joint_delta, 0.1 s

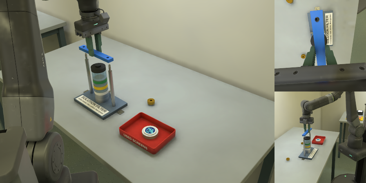R joints 11 26 79 0 75 -48, 519 -159 227, -1 0 -100, -60 80 1, 23. Torso joints 457. Camera -444 -193 668, 83 -10 -55, -14 -99 -4

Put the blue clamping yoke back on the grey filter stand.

R503508506501481496478
